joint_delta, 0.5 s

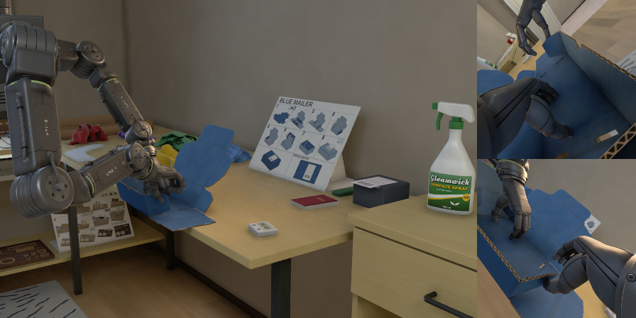R joints -12 27 -24 121 3 -42 25, 425 -120 63, 31 17 -94, 90 26 34, 40, tips 12 14 104, 18 66 105, 3 67 105, -10 66 102, -23 67 92. L joints 86 20 -140 84 -13 12 88, 460 49 14, 1 0 -100, -8 100 0, 60, tips 13 -3 105, 18 -76 105, 3 -74 105, -10 -76 102, -23 -75 92. Torso joints 796. Base. Camera -226 -1433 478, 55 81 -21, 83 -56 0

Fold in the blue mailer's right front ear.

R511361426515335339500507t500490500i500500501m500498501r500501500l500501500 L489496501486499504498506t500502499i500502500m499491502r500500500l500498499 B500500500
